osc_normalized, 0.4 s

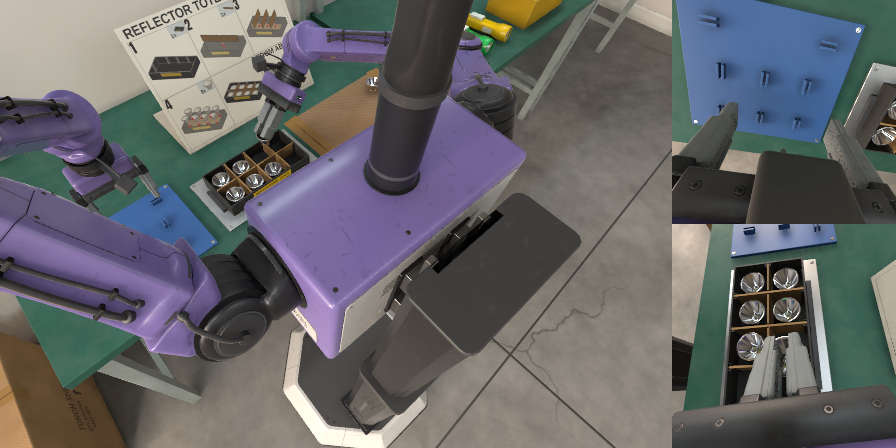R 463 -48 94, -11 70 -71, 99 15 0, 12. L 437 280 124, 0 0 -100, 5 -100 0, 94. Base. Camera -120 245 726, 38 -35 -86, -64 -76 3

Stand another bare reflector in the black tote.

[-0.012, 0.072, -0.245, 0.000, 0.000, 0.000, 0.72, 0.000, 0.000, 0.000, 0.000, 0.000, 0.000, -1.00, 0.000, 0.000, 0.000]
